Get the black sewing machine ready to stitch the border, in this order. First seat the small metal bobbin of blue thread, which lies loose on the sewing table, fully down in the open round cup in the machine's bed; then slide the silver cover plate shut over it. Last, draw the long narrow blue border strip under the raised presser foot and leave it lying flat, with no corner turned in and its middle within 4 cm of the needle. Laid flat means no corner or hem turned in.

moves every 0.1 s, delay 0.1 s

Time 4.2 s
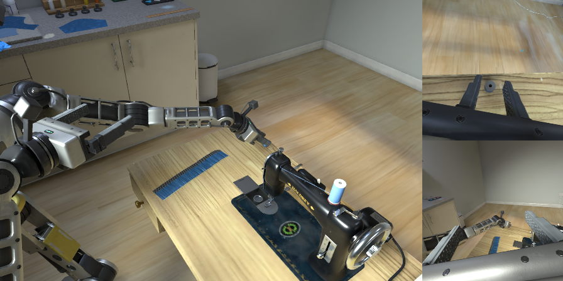C539 R453582378553507584584488448110e421637290 L555684485573564523530500405037e442643463

hold
hold
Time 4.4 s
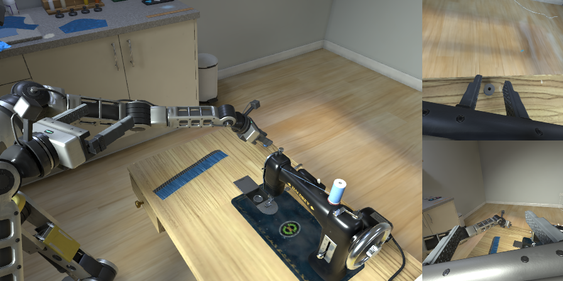C539 R453582378553507584584488448110e421637290 L555684485573564523530500404037e445641461

L500504501500500500497
L500508501500500500494
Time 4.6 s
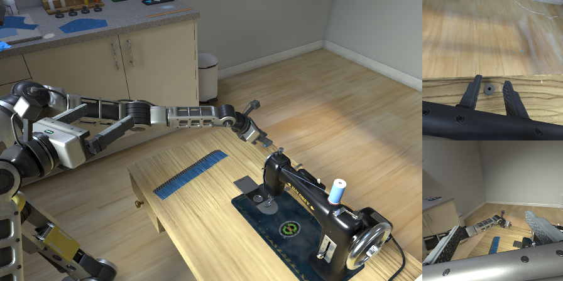C539 R453582378553507584584488448110e421637290 L555684485573564523530500405037e444641461

L500509500
L500508500
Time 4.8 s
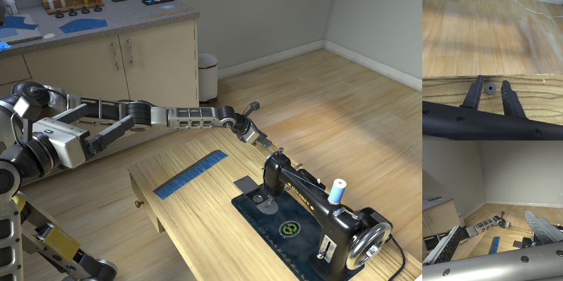C539 R453582378553507584585488448110e421637290 L555686486573564523530500405031e445641460

L500505500e502497500
hold
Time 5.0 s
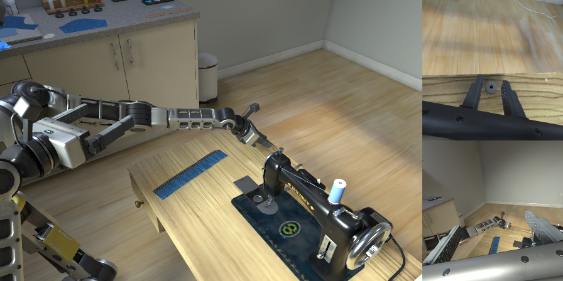C539 R453582378553507584585488448110e421637290 L555688486573564523530500405031e445641460

hold
L500500500500500500483
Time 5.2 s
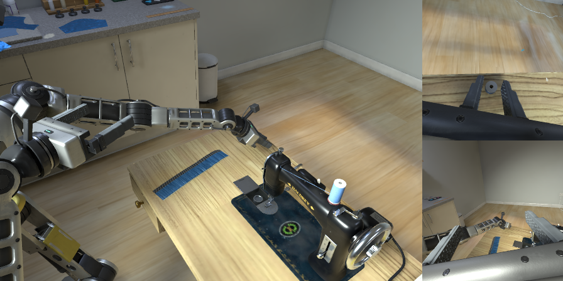C539 R453582378553507585585488448110e421637290 L555688486573564523530500405031e445640460

hold
hold
